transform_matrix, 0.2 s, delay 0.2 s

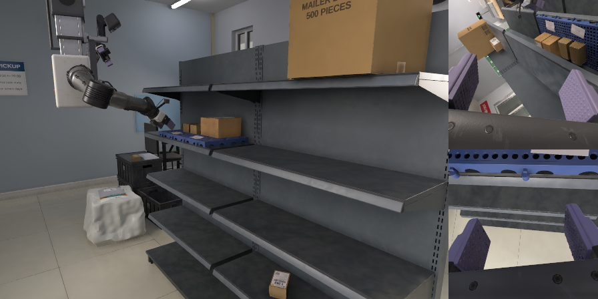R 451 -304 753, 68 32 -66, 42 -91 0, 86. L 188 288 1167, 20 -85 -49, 43 52 -73, 94. Base. Camera 91 -1920 915, 40 90 -18, 92 -40 0
right matrix: 0.593 0.425 0.684 0.451 0.278 -0.905 0.321 -0.304 0.755 0.000 -0.655 0.753; gripper: 0.086
left matrix: -0.879 0.433 0.200 0.188 0.065 0.524 -0.849 0.288 -0.473 -0.733 -0.488 1.167; gripper: 0.094
base: 0.000 0.000 0.000

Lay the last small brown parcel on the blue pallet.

right matrix: 0.593 0.425 0.684 0.451 0.279 -0.905 0.321 -0.304 0.756 0.001 -0.655 0.754
left matrix: -0.878 0.434 0.201 0.189 0.064 0.523 -0.850 0.288 -0.474 -0.733 -0.488 1.167
base: 0.025 -0.115 -0.015
